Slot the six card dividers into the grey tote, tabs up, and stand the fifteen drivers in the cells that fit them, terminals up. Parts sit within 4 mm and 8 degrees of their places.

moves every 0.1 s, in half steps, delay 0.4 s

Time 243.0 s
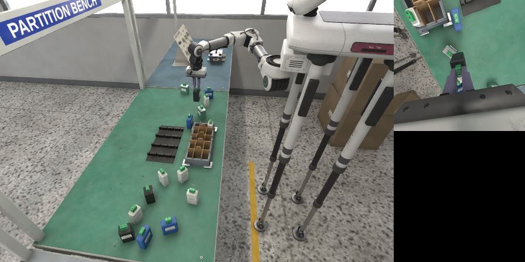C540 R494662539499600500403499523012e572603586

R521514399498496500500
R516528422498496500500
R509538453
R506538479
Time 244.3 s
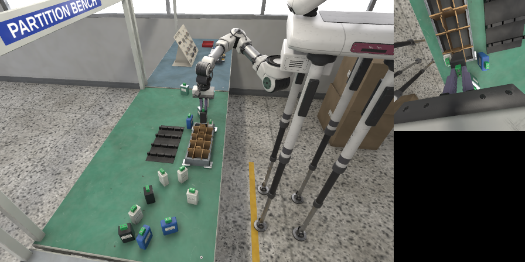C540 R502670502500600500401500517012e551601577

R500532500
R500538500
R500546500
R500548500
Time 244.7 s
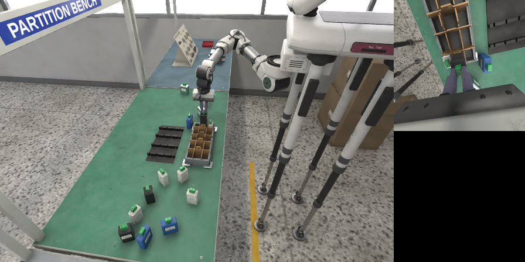C540 R502676502500600500401500517012e550603578

R500544500
R500532500
R500522500500500500519
R500510500
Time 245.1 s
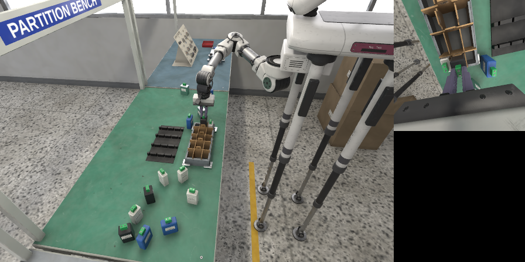C540 R502685502500600500401500517012e548607578

hold
hold
R500500500
hold
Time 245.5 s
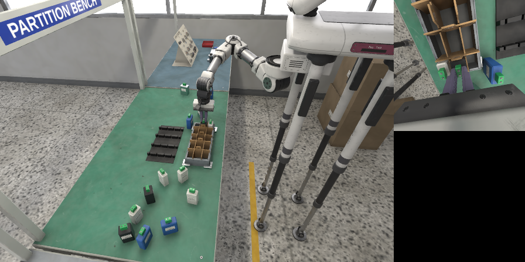C540 R502691502500600500401500517012e547610578

R500496500
R500478500
R501458506
R503444530500496500500
R506444558500492500500
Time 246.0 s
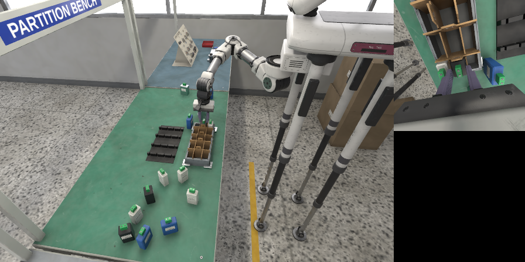C540 R502690502500600500401500517031e547610578

R510460591500486500500
R512482615500482500500
R512496629500478498500
R512500631500474498500
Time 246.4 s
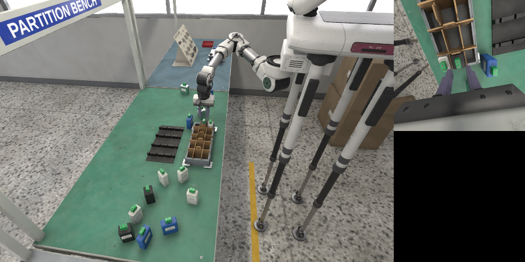C540 R502681508500600500401500514031e554605580

R512500631500472500500
R514500631502472500500
R514500629502474500500
R513502625502478500500
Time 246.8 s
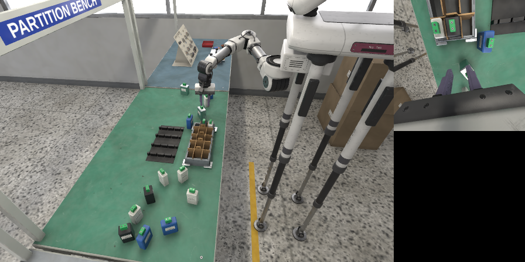C540 R505678533500600500400500499031e575607588

R512508611500482500500
R510514591500486500500
R505520564502492500500
R502524538502496500500
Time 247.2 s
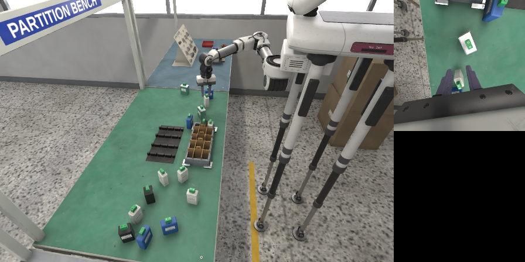C540 R507678559500600500402500481031e592610591

R502518516
R501508506
hold
hold
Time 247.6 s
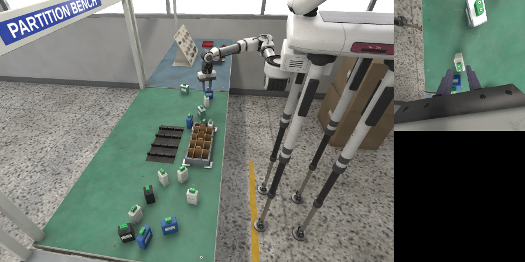C540 R509682573500600500403500475031e597614592

R498512502
R496524504
R496534502
R498534500
R498528500
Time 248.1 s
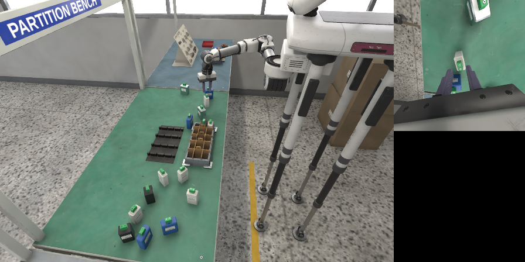C540 R509683574500600500403500475031e597615592

R500520500500500500469
R500510500
hold
hold
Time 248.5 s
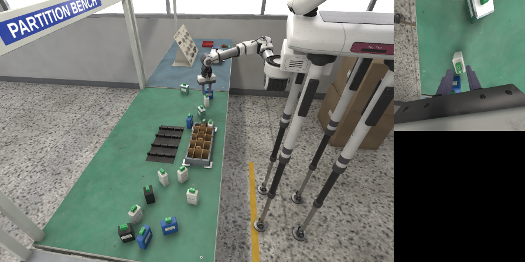C540 R508690575500600500403500475031e596618592

hold
hold
hold
hold
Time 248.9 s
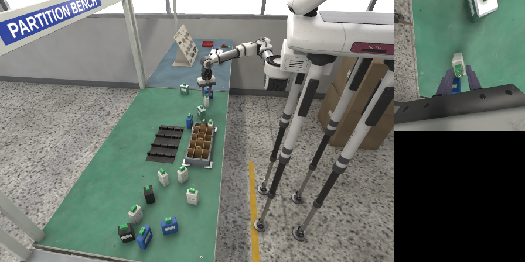C540 R508692575500600500403500475020e596619592

R500496500
R500478500
R500452500
R500422502
R500402496500502500500
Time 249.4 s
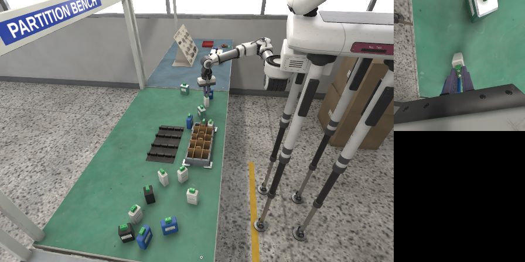C540 R508692575500600500403500475012e596618592

R493390477500504500500
R488396447500506500500
R478426410500512500500
R473462382500520498500
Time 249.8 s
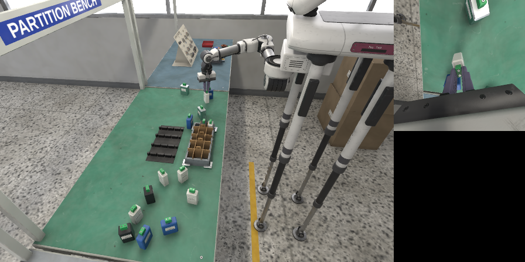C540 R508678574500600500403500475012e597611591

R470488366500524500500
R469498362500526500500e410494489
R469500362498526500500e400512489
R469500364498528500500e395502477
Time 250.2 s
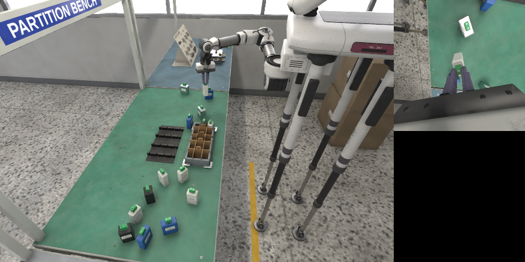C540 R505662558500600500401500483012e590601589

R468500367498526502500e394496467
R470502368500524502500e387510462
R474512386500518500500e397520463
R480526410498514500500e420512462
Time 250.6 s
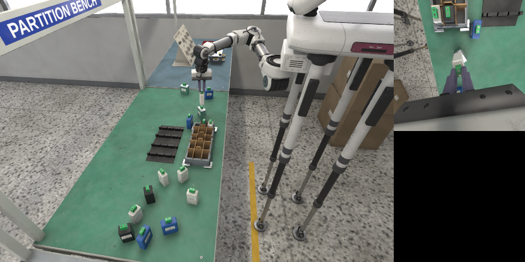C540 R498662530500600500400500502012e570600585

R488536445
R495538476
R499526494
R500510500500500500500
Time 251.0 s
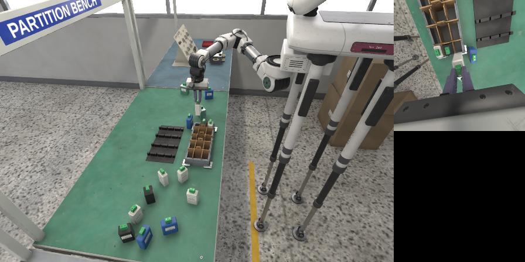C540 R493664507500600500401500515012e550602577

hold
hold
R500512500
R500524500
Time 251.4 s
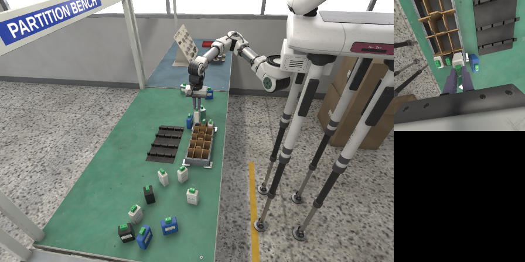C540 R492670504500600500401500517012e547604576

R500530500
R500530500
R500530500
R500532500
R500540500
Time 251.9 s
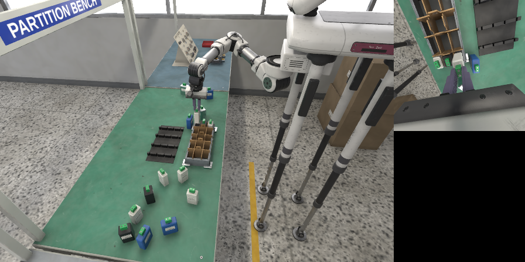C540 R492674504500600500401500517012e546606576

R502546500
R500548500
R500544500
R500532500
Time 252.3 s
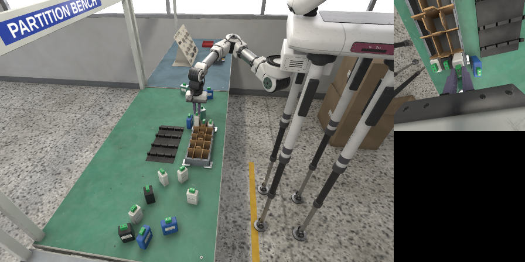C540 R492679504500600500401500517012e545609576

R500522500500500500519
hold
hold
R500502500
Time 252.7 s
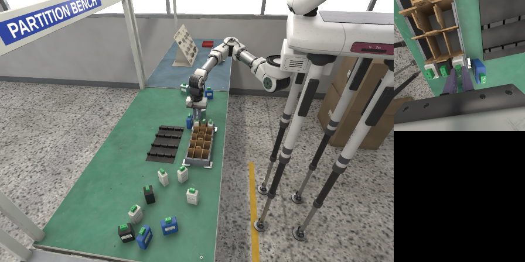C540 R492689504500600500401500517012e544613577

hold
hold
R500496500
R500476502
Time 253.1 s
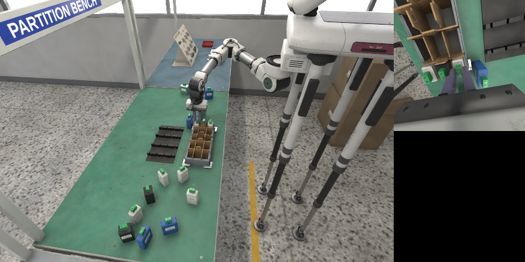C540 R492691504500600500401500517030e543614576

R503454510500502500500
R510440537500510500500
R516442571500522500500
R523462606500536500500
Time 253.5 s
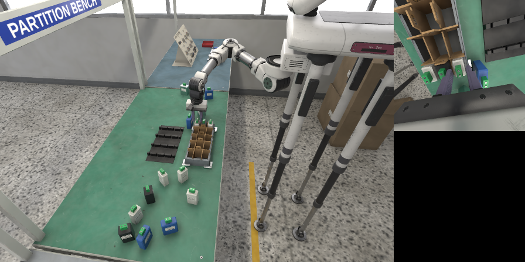C540 R492690504500600500401500517031e544613577

R530484628500548500500
R533498639500558500500
R533500641500562500500
R533500641500564500500
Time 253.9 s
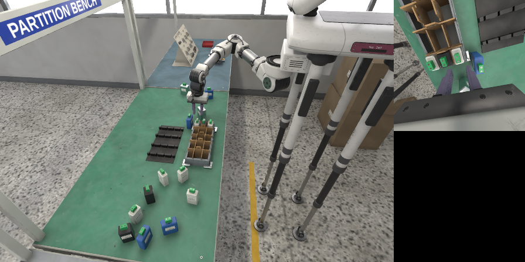C540 R494679514500600500404500526031e557607582

R533500639502566498500
R533500639502566498500
R533500639502566500500
R533500639500562500500
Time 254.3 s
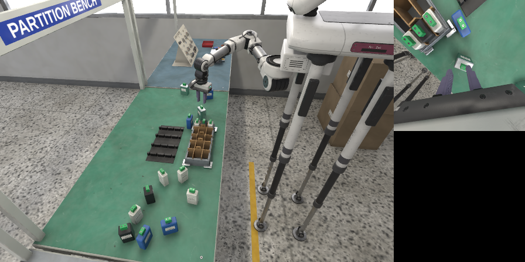C540 R501678542499600499422500562031e581606589

R531502638500556500500
R527508624500546500500
R523514604502534500500
R518522571502520500500
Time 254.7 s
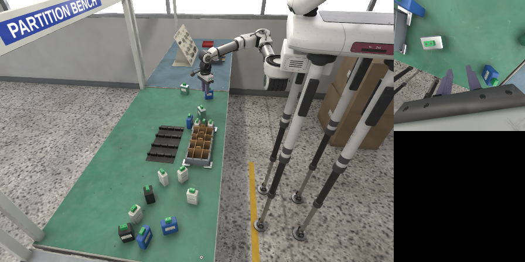C540 R508678570500600500458500591031e597605590

R511528543502510500500
R504520520
hold
hold
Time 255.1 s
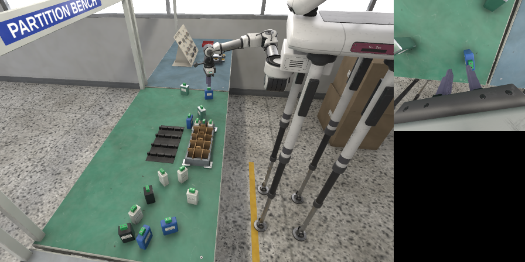C540 R514680594500600500487500599031e603608590

hold
hold
R498512502500498500500e500516504
R496524502500494500500e494520505
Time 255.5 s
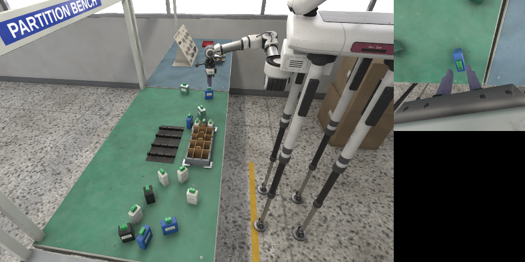C540 R514683598500600500490500599031e603609590

R496534502e494522505
R498534502
R500528500
R500520500500500500469
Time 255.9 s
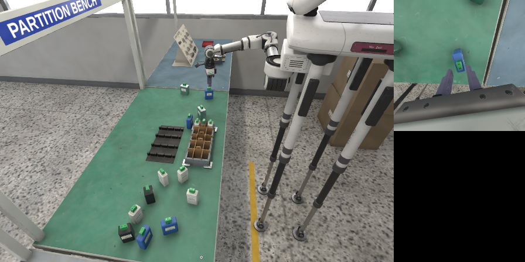C540 R514686598500600500488500599031e603611591

hold
hold
hold
hold
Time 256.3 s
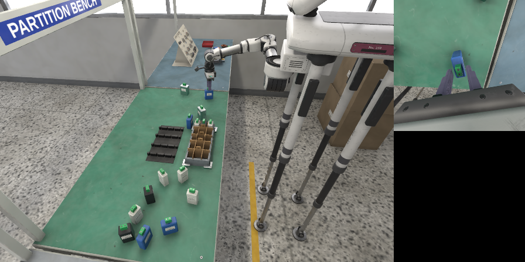C540 R514691598500600500487500599031e602614591

hold
R500496500
R500478500
R500454500
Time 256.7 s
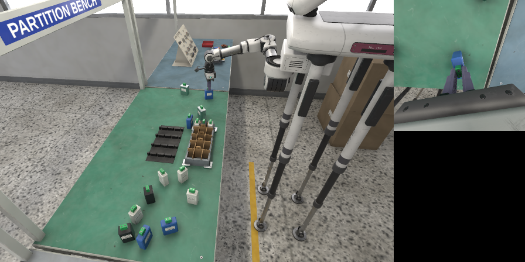C540 R514692598500600500487500599012e602614591

R500424500
R500404496
R500390478500496500500
R499394452500490500500
R497424414500478500500
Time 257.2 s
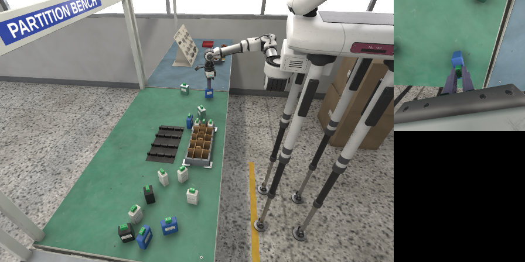C540 R514686598500600500487500599012e603610590

R493460382500468498500e492496501
R494486366500460498500e479522510
R491496362498456500500
R493500362498452500500
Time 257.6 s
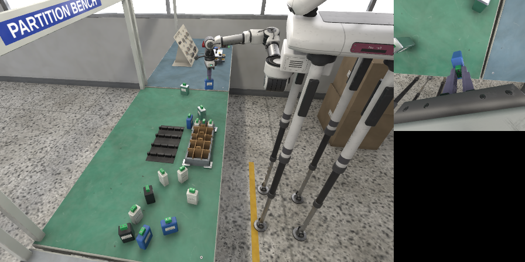C540 R514665592499600500482499598012e604600587

R493500362498448500500
R493500362498446500500
R493500362498446500500
R493500362500446500500
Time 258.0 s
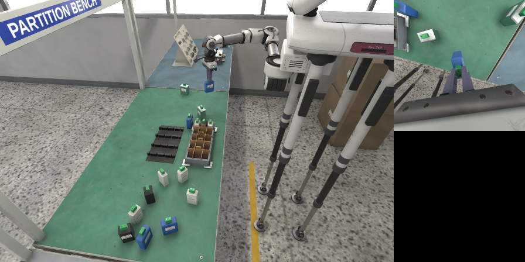C540 R512662565500600501455499589012e599602589

R493500362500448500500
R493500362498450500500
R494500364498452500500
R494500366498456500500
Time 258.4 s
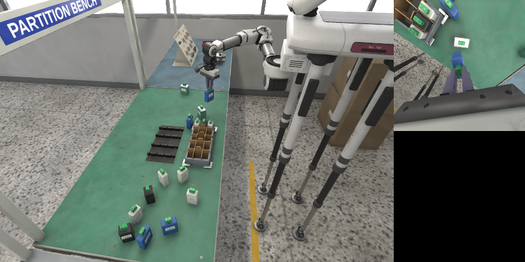C540 R511662537500600500426500567012e583600588

R494502368500460500500e372510447
R494512386500468500500e382534452
R494526410498476500500e407536456
R496538448
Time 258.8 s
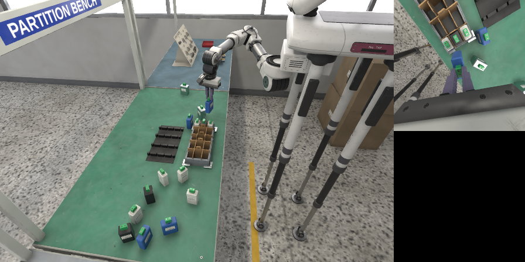C540 R510662509500600500407500537012e560598581

R499538476500496500500
R501524494
hold
hold
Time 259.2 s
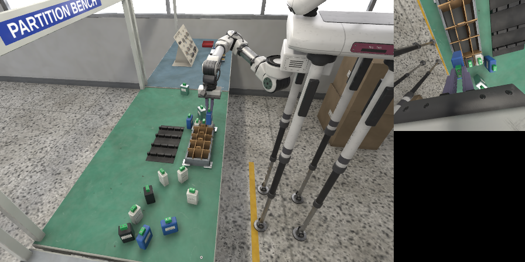C540 R509666487500600500401500517012e541604572

hold
hold
hold
R500512500
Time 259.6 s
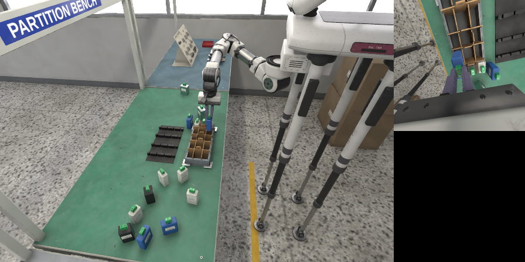C540 R509670486500600500401500517012e539605571

R500524500
R500532500498498498500
R502530500
R500530500500500500500
R500530500
R500538500
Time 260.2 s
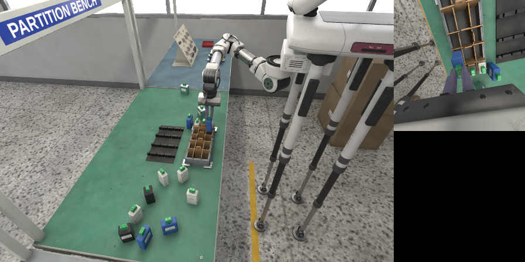C540 R509673486500600500401500517012e539607571

R502546500
R500548498
R500544498
R500532500
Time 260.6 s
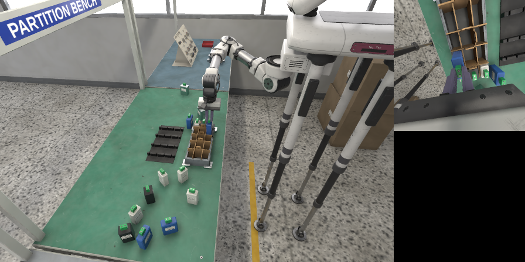C540 R509679486500600500401500516012e538610571

R502522502500500500519
R502510500
hold
hold
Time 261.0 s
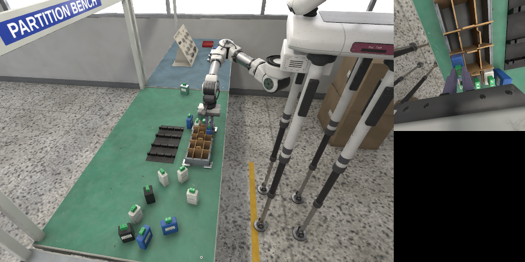C540 R509689486500600500401500516012e536614571

hold
hold
R498496500
R498480502
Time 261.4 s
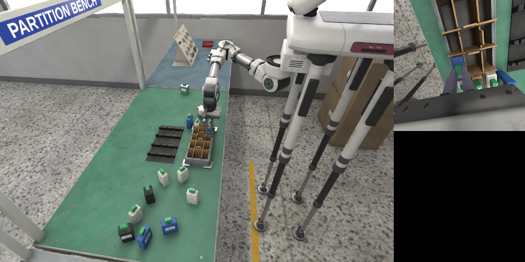C540 R509691486500600500401500516024e536614571

R499462506
R497448525500496500500
R491444547500488500500
R484458580500478500500
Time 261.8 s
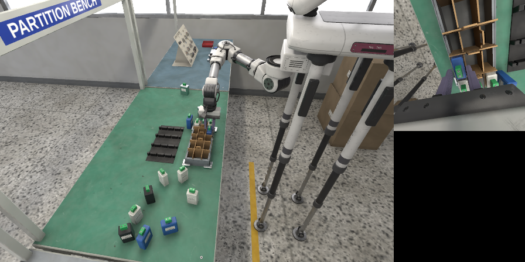C540 R509690486500600500401500516031e536614571

R481478607500468500500
R479492621500460500500
R479498623500458500500
R481500619500458500500e582526537
